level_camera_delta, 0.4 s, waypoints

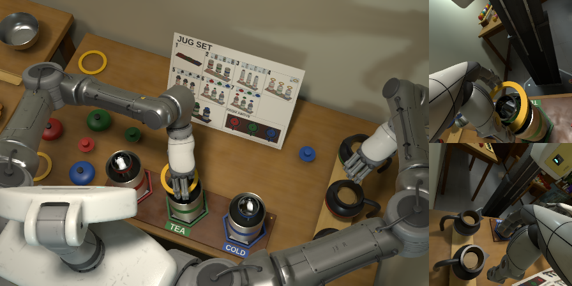R 400 1220 487, -1 100 0, -82 -1 -57, 75, tips 11 5 134, 25 97 136, 7 97 136, -11 97 131. L -100 1275 486, 0 100 -2, -14 2 99, 94, tips 10 4 134, 26 -106 135, 7 -107 135, -11 -46 60. Base. Camera 1528, 0 91 42, 100 0 0

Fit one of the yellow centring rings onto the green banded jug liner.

R499500500500500500501t500500500i500500500r500500499 L509503492500506499486t501476501i499513502m500511500r500501501 B500500500
